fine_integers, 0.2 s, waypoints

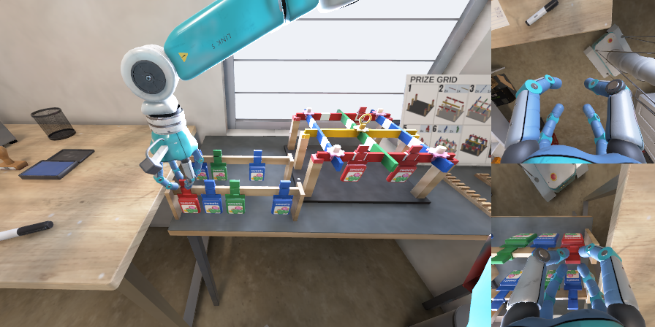R 462 -79 873, -1 2 -100, 98 21 0, 22, tips 0 -17 123, 21 0 123, 0 19 123, -21 0 123. L 366 283 1082, 0 0 -100, 6 -100 0, 48, tips 0 31 123, 31 0 123, 0 -31 123, -31 0 123. Base. Head -32 38. Camera 150 -45 1140, 67 -42 -62, -53 -85 0
46165,-7915,87261,-19651,-24320,-114,2233,0,-1699,12324,2070,0,12286,0,1874,12320,-2109,0,12297,36639,28282,108172,-31394,-945,-19,4841,0,3099,12304,3128,0,12297,0,-3082,12321,-3128,0,12261,0,0,0,-5570,6632

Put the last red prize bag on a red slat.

46224,-7974,87010,-19649,-24321,-120,1333,0,-1199,12324,1670,0,12286,0,1374,12320,-1609,0,12297,36635,28273,108177,-31394,-946,-20,4817,0,3129,12303,3143,0,12360,0,-3064,12308,-3119,0,12267,0,0,0,-5568,6632
